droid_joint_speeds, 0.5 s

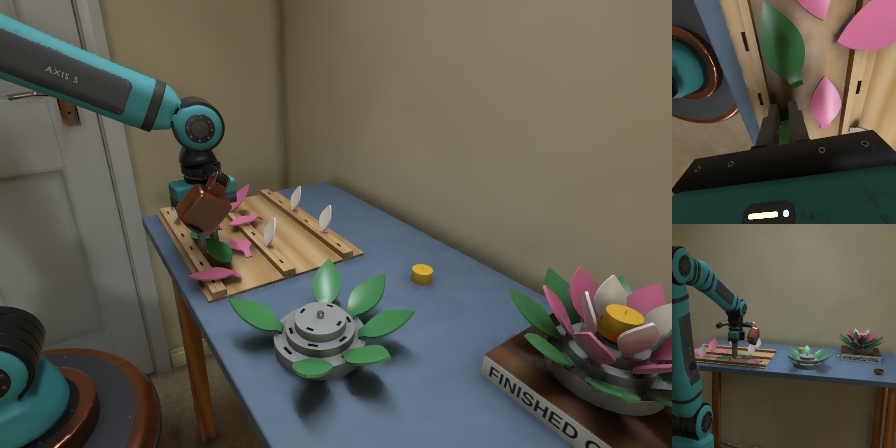R joints 13 -16 132 0 65 76, 439 -85 40, -2 1 -100, 100 1 -2, 14. Camera 204 -792 406, 56 71 -42, 79 -61 2

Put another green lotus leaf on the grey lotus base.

[0.05, -0.01, 0.01, 0.01, 0.08, -0.81, 0.90]
